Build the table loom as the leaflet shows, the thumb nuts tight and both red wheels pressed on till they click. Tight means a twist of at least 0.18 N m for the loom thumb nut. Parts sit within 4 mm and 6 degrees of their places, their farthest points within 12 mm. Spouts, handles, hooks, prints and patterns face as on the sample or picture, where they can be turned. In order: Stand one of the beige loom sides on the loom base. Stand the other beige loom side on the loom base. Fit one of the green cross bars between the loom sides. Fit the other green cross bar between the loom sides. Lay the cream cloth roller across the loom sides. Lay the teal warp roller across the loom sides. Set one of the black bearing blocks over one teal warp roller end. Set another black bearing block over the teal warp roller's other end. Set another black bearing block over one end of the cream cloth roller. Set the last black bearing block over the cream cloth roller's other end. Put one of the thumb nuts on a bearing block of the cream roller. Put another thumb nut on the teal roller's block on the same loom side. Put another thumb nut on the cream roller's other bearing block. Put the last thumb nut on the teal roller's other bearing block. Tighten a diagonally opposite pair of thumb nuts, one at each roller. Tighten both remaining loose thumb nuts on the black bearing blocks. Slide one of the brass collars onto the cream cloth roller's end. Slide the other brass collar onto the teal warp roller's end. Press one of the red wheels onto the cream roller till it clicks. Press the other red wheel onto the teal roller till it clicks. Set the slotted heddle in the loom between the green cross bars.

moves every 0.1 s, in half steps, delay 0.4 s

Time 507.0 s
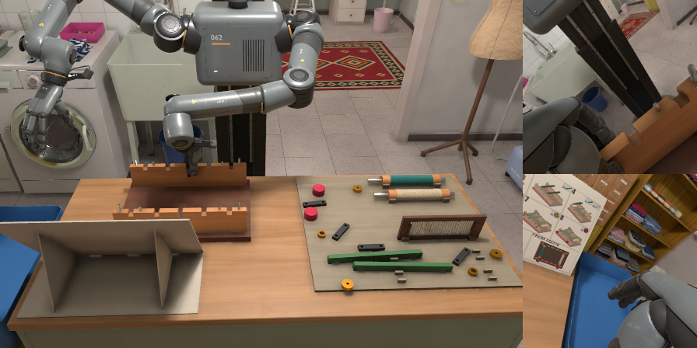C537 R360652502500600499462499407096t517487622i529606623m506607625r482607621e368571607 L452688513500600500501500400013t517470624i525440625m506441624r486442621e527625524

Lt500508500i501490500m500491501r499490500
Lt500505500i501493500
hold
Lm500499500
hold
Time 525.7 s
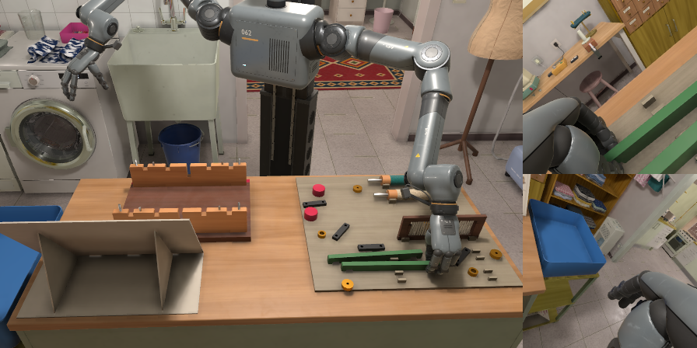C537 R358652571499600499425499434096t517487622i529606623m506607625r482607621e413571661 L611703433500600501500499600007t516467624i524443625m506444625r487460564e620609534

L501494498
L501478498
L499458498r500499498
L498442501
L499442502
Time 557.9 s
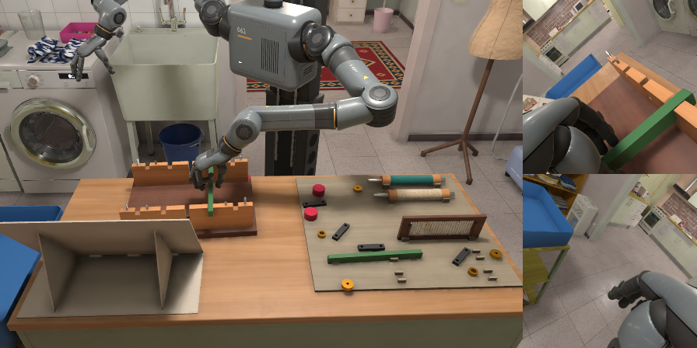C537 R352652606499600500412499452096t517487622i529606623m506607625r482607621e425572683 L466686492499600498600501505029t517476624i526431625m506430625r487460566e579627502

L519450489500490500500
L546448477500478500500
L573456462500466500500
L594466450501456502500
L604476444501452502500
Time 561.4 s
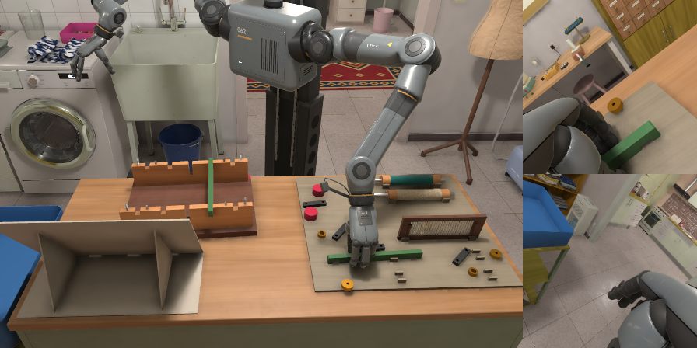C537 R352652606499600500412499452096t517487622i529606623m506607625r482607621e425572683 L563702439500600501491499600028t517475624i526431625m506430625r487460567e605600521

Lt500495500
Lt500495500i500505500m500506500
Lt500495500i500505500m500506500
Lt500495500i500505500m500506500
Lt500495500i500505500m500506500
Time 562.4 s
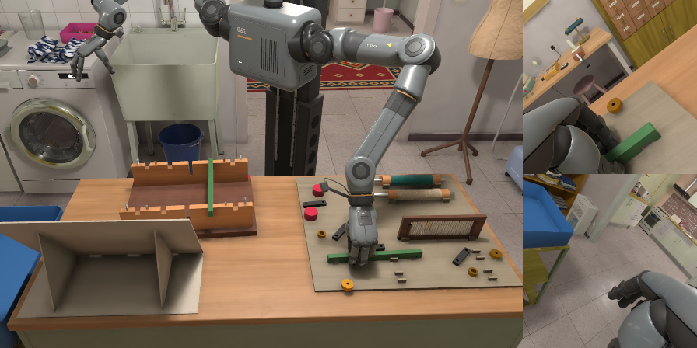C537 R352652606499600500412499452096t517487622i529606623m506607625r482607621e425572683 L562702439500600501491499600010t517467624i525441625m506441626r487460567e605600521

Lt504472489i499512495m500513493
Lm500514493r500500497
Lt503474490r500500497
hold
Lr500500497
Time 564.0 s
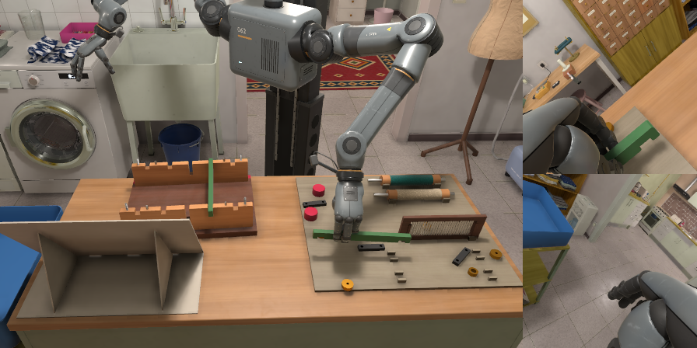C537 R352652606499600500412499452096t517487622i529606623m506607625r482607621e425572683 L550686446500600500507500600007t517465624i525442624m506442625r487459558e604587524

L392474553498538501500
L392478553498538501500e488550466
L392480553500538500500e479558459
L390482554501538502500t504475490m500515492r500499500
L392486553501538502500
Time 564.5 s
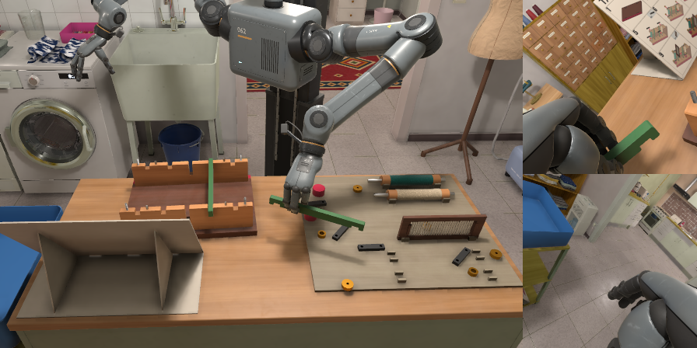C537 R352652606499600500412499452096t517487622i529606623m506607625r482607621e425572683 L521675460499600500541500591007t517465624i525442624m506442625r487458557e603589523

L392488553498538501500
L392492553498538501500
L390492554498540501500
L390496557500540500500
L390500557501538502500e412540464
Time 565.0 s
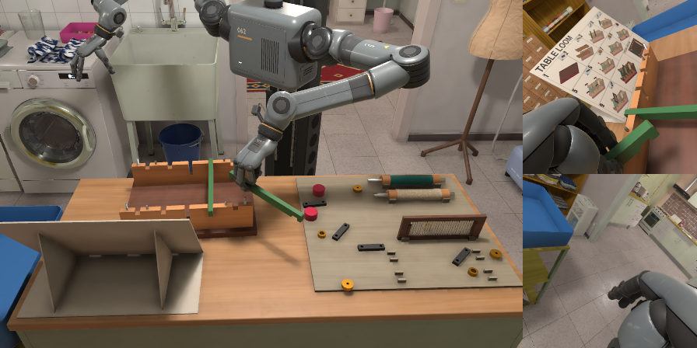C537 R352652606499600500412499452096t517487622i529606623m506607625r482607621e425572683 L491670475499600500571501570007t517465624i525442624m506443625r486457556e596606511

L391504556499538503500
L392508553499538503500
L399516549499536503500
L412524544498532501500
L441532530498522501500
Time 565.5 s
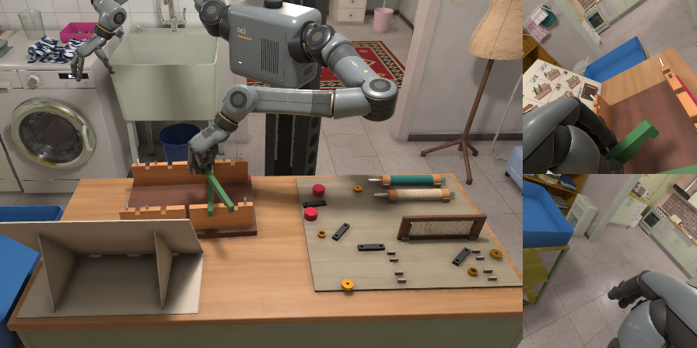C537 R352652606499600500412499452096t517487622i529606623m506607625r482607621e425572683 L460669490498600500592501539007t517465624i525442624m506443625r486457557e574622499

L469530515499510503500
L489518504
L500506500501500502500
hold
hold
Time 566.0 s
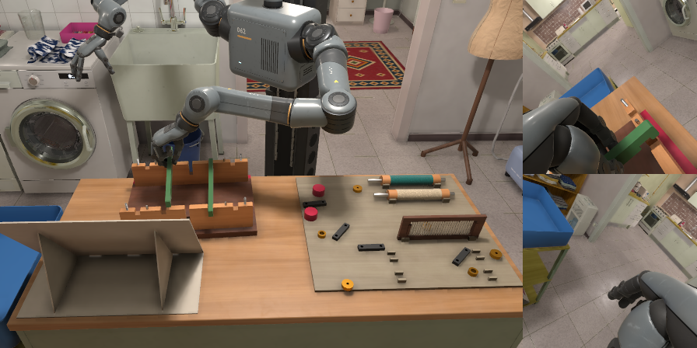C537 R352652606499600500412499452096t517487622i529606623m506607625r482607621e425572683 L435675503498600500600502509007t517465624i525442624m506443625r486457557e550629496

hold
L500502500499502498500
L502506499
L502508499497502499500
L502508499496504497500
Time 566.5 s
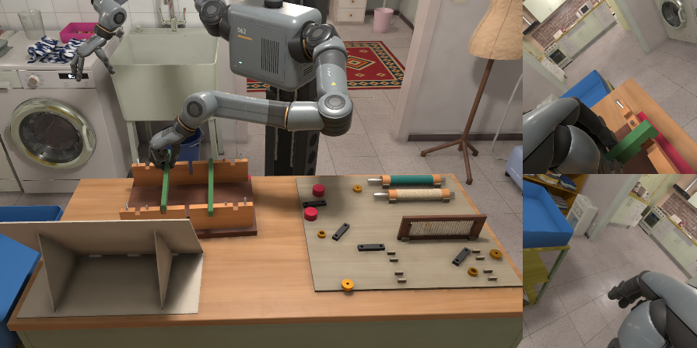C537 R352652606499600500412499452096t517487622i529606623m506607625r482607621e425572683 L434677503497600500600503508007t517465624i525442624m506443625r486457557e549631497

L500506500
L500506500497502499500
L500506500
L500504500
L500506500t502475490m500516491
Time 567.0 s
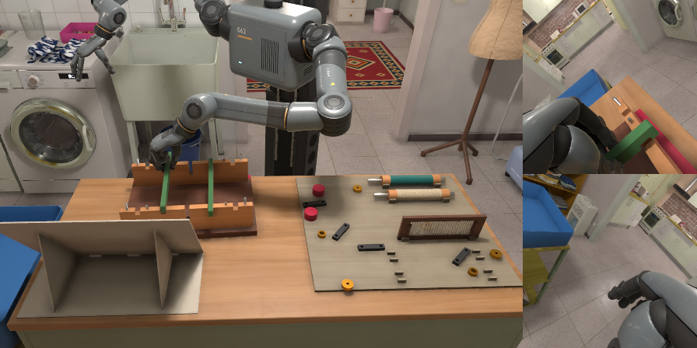C537 R352652606499600500412499452096t517487622i529606623m506607625r482607621e425572683 L434679503498600499600502505007t517465624i525442624m506443625r486457557e549631497

L500508500
L500510500
L502510499
L502510499
L500508500
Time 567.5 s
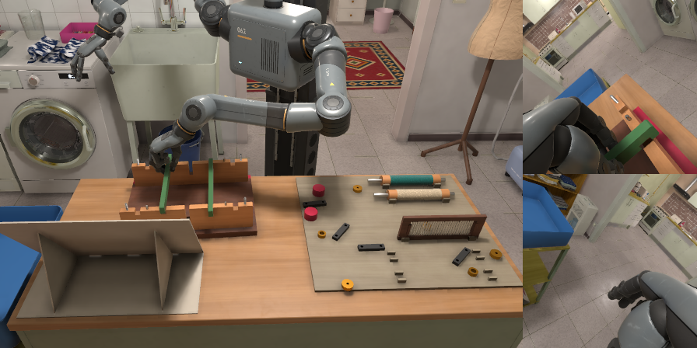C537 R352652606499600500412499452096t517487622i529606623m506607625r482607621e425572683 L434680503499600498600501504007t517465624i525442624m506443625r486457557e548632497

L501508502
L501508502
L500510500
L502510499
L502508499
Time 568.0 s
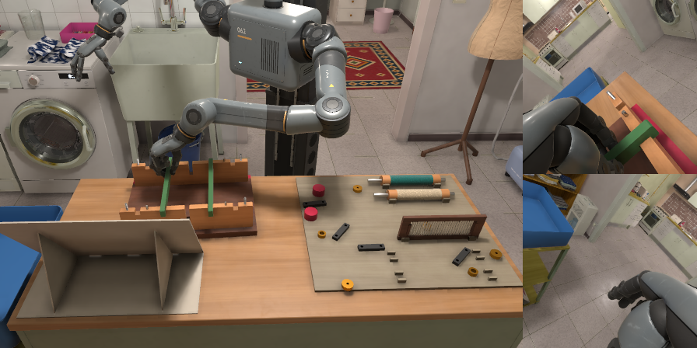C537 R352652606499600500412499452096t517487622i529606623m506607625r482607621e425572683 L434683503499600498600501504007t517465624i524442624m506443625r486457557e548633497

L502508499
L502508499
hold
hold
L500500500500500500500
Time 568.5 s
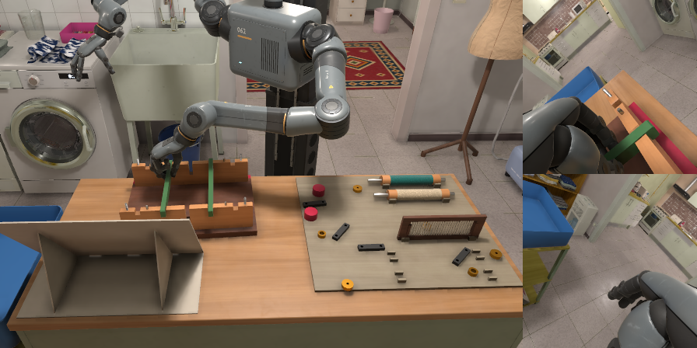C537 R352652606499600500412499452096t517487622i529606623m506607625r482607621e425572683 L434685503499600497600501504006t517465624i525442624m506443624r486457557e548634498

hold
hold
hold
L500500500
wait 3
Lt502482494i499508497m500511494
L502502499t500495498i500502499m500503498
L502504499t500501500i500499500m500499500
L502504499501500497500t500501500i500499500m500499500
Lt500502500i500498500m500498500
L502504499500500500500t500502500i500498500m500498500
Lt500506500i501494500m500493500r500501502
Lt500508500i501491500m500490500r500501505
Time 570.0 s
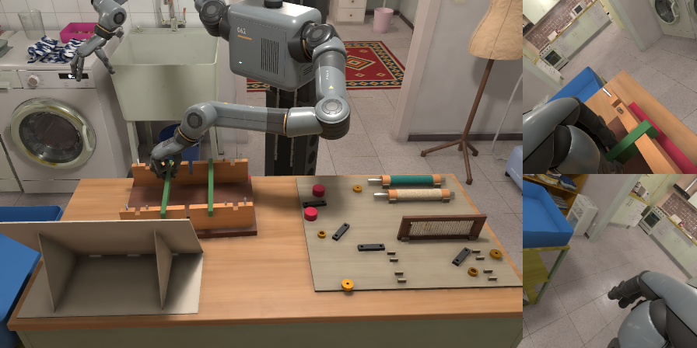C537 R352652606499600500412499452096t517487622i529606623m506607625r482607621e425572683 L434686503498600497600502504009t517467624i525441624m506442625r486457557e548634498

L500498500i501493500m500492500r500501505
Lr500501505
Lt500501500m500499500r500501505
Lr500501505
hold
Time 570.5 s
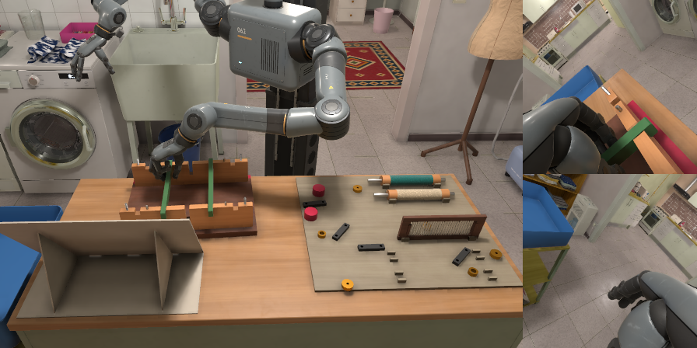C537 R352652606499600500412499452096t517487622i529606623m506607625r482607621e425572683 L434686503499600498600501504018t517471624i525436625m506437625r487458557e548634498

L500498500
hold
L500496500
L500490500
L500474500
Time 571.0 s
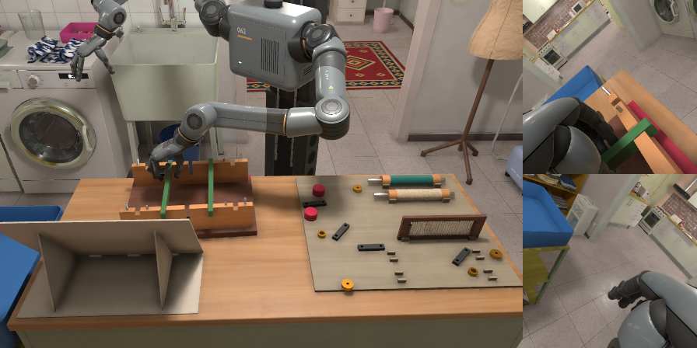C537 R352652606499600500412499452096t517487622i529606623m506607625r482607621e425572683 L434686503499600498600501504029t517476624i526431625m506431625r487460566e548634498

L500458500
L501440502
L499430503
L501442502498500501500
L500464500
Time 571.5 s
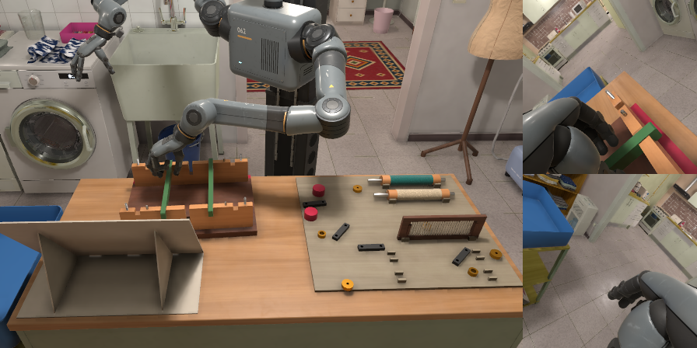C537 R352652606499600500412499452096t517487622i529606623m506607625r482607621e425572683 L434682503499600498600501504029t517476624i526431625m506431625r487460567e548633497

L500482500
hold
hold
hold
B500500504
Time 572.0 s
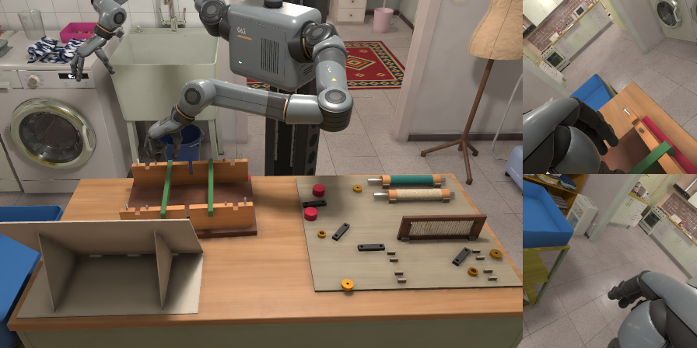C537 R352652606499600500412499452096t517487622i529606623m506607625r482607621e425572683 L434668503498600497600502504029t517476624i526431625m506431625r487460567e548627496

B500500513
B500500526
B500500539
R502498495 L503500496 B500500550
L505500496 B500500559
R503500497 B500500566
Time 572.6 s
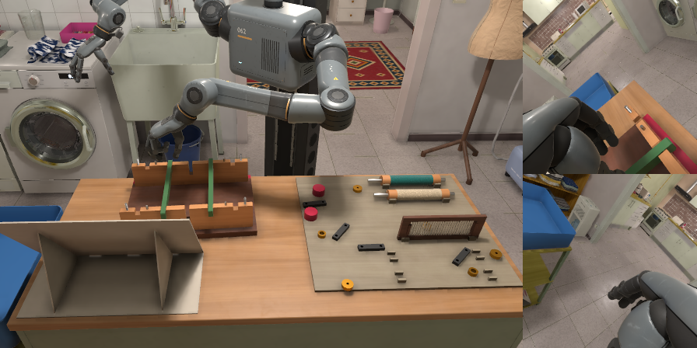C537 R352652602500600500413499450096t517487622i529606623m506607625r482607621e424572682 L436668501499600497600502507029t517476624i526431625m506431625r487460567e550627496

B500500571
B500500575
B500500577
B500500576
B500500573
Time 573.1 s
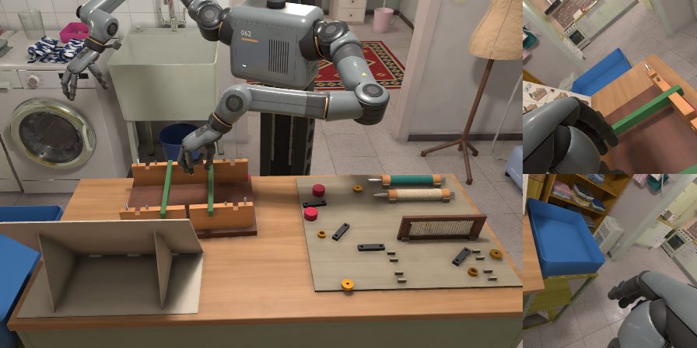C537 R359652567500600500426499433096t517487622i529606623m506607625r482607621e413572662 L463668486499600497596502528029t517476624i526431625m506431625r487460567e573627504

B500500567
B500500559
B500500550
R498500502 B500500540
L498500502 B500500529
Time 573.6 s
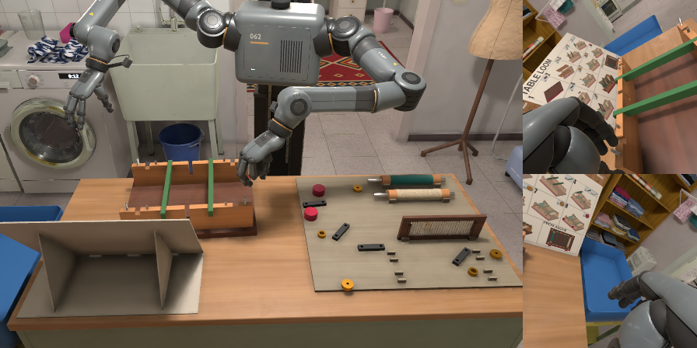C537 R380652524500600500448499415096t517487622i529606623m506607625r482607621e405572630 L502668476500600497584502554029t517476624i526431625m506431625r487460567e602627525

R498500502 B500500516
R495500503 L496500501
hold
hold
hold
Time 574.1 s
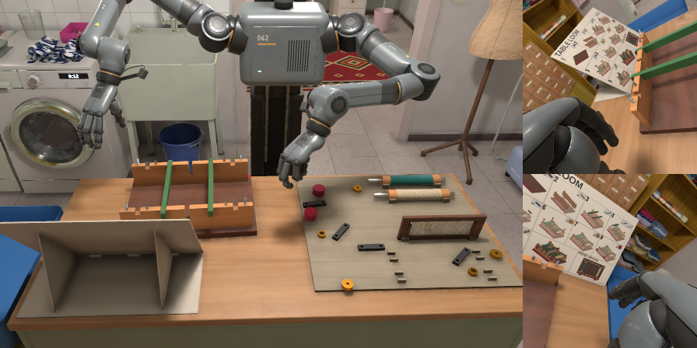C537 R396652503500600500462499407096t517487622i529606623m506607625r482607621e404572610 L525668475501600497575502566029t517476624i526431625m506431625r487460567e617627541

hold
hold
L515482505500496500500t500504500i500496500m500496500
L535466510500492500500t500510500i501490500m500490500
L566468518500484500500i501491500
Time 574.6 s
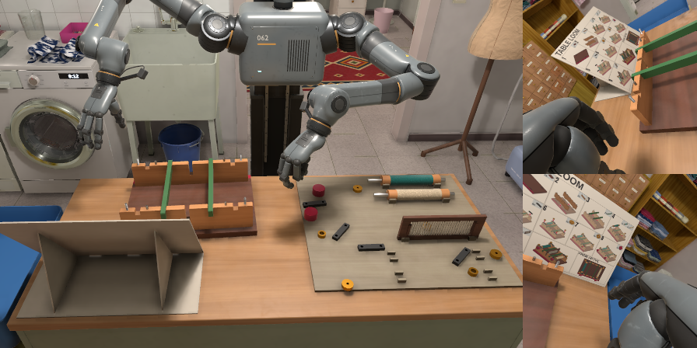C537 R396652504500600499462499407096t517487622i529606623m506607625r482607621e404572609 L524668476501600497575502566029t517476624i526431625m506431625r487460567e618627542

L595482527502476500500
L610494530502472500500
L612504530502470500500
L612512530502470500500e561460590
L610516530502472500500e551452590
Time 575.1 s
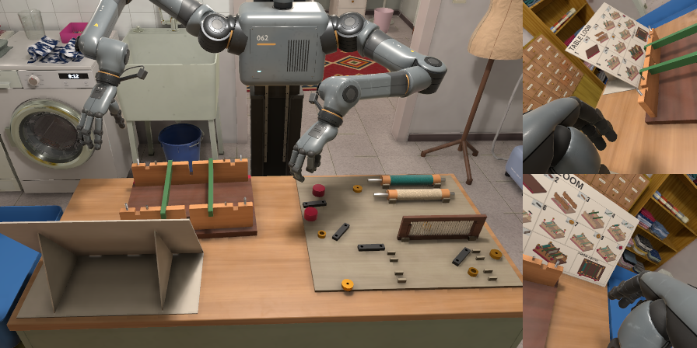C537 R396652504500600499462499407096t517487622i529606623m506607625r482607621e404572609 L535662478501600497568502573046t517484624i526422625m506422625r487460567e624624546

L610520530502472500500
L610524530502472500500
L610526530502472500500
L608530530502472500500
L607534529502472500500
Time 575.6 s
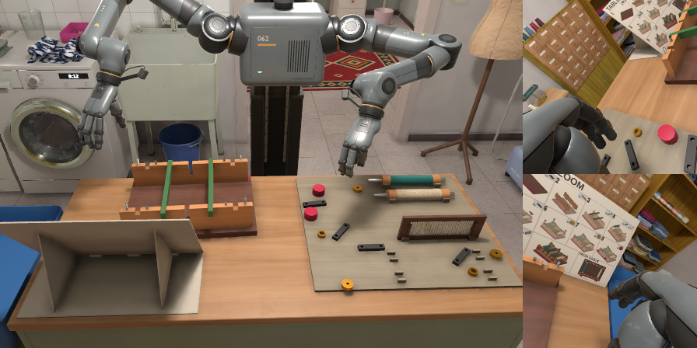C537 R396652504500600499463499407096t517487622i529606623m506607625r482607621e404572609 L566665487501600498545501589048t517485624i526421625m506421625r487460567e641615570

L607538529502472500500
L605542529502472500500
L601548528502474500500
L591554524500478500500
L578558520500480500500
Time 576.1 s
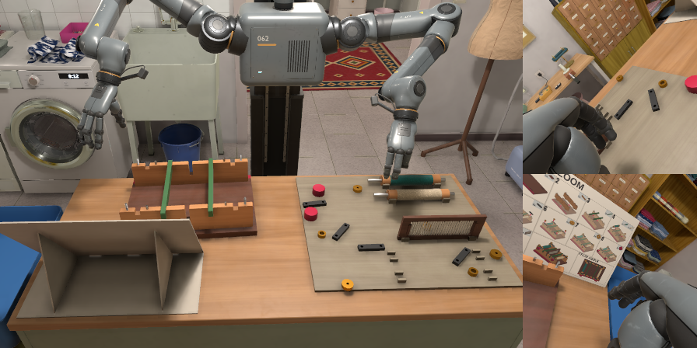C537 R396652504500600499463499407096t517487622i529606623m506607625r482607621e404572610 L596673496500600500520500598048t517485624i526421625m506421625r487460567e645598592

L550550513502486500500
L523538506
L508520501500498500500
L502506500
hold
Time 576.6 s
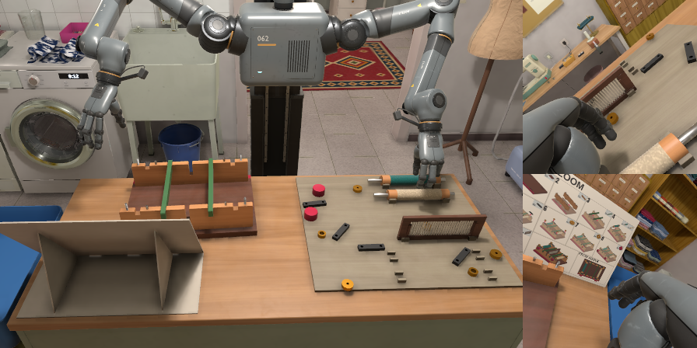C537 R396652504500600499463499407096t517487622i529606623m506607625r482607621e404572610 L620687502499600501498499600048t517485624i526421625m506421625r487460567e643590599

hold
L498514502498500498500
L497528504498498498500
L499536504
L500536502
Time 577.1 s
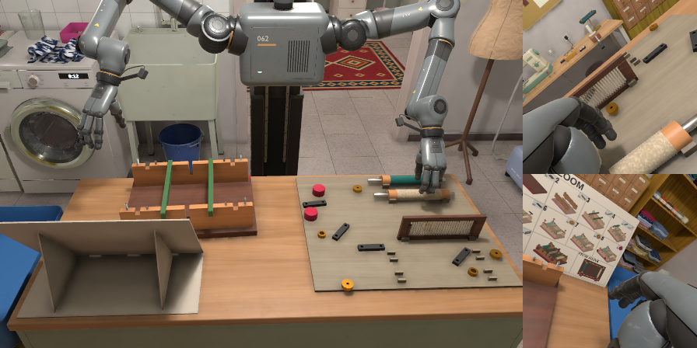C537 R396652504500600499462499407096t517487622i529606623m506607625r482607621e404572610 L622691503499600501496499600048t517485624i526421625m506421625r487460567e644593598

L500532500
L500524500
L498512500
L500504500
hold
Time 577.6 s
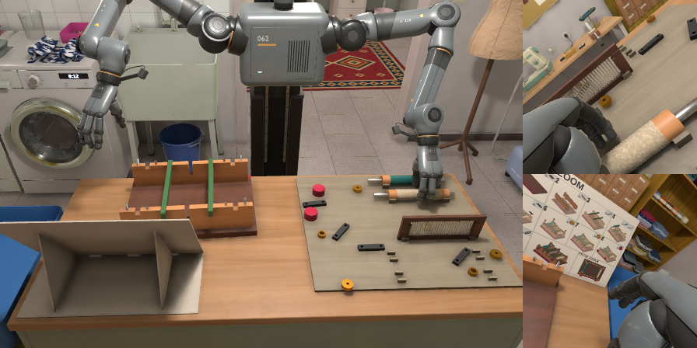C537 R396652504500600499462499407096t517487622i529606623m506607625r482607621e404572610 L622699504500600501496499600048t517485624i526421625m506421625r487460567e645599597

hold
Lt500496500i500503500m500503500
Lt500491500i499508500m500509500
Lt500487500i499512500m500512500
Lt500488500i499512500m500512500
Lt500498499i500502499m500502499
Lt501491498i500503499m500504498r500500498
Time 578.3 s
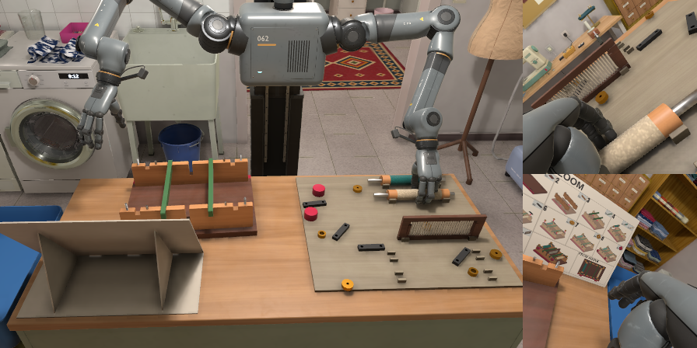C537 R396652504500600499462499407096t517487622i529606623m506607625r482607621e404572610 L622701504500600500496500600047t517485624i526421625m506421625r487460567e646602597

Lt502483495i500507498m500507497r500500497
Lt502480495i499509498m500509497
Lt502480494i499511497m500511496r500500497
Lr500500497
hold
